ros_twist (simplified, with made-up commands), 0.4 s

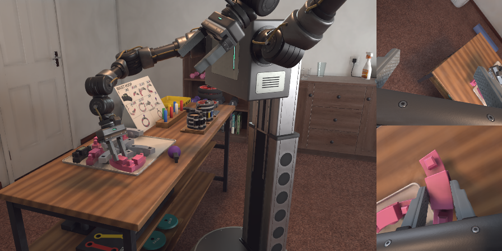R 538 -74 106, -21 35 -91, 85 53 0, 33. L 420 377 521, 73 -16 -66, -3 -98 21, 110. Base. Camera 698 1062 597, -35 -88 -31, -93 37 0

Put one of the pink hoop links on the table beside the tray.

right_twist: {linear: {x: 0.007, y: 0.011, z: -0.108}, angular: {x: 0.00, y: 0.02, z: 0.04}}
right_gripper: {position: 0.001}
left_twist: {linear: {x: 0.000, y: 0.000, z: 0.000}, angular: {x: 0.00, y: 0.00, z: 0.00}}
left_gripper: {position: 0.110}
cmd_vel: {linear: {x: 0.000, y: 0.000}, angular: {z: 0.000}}
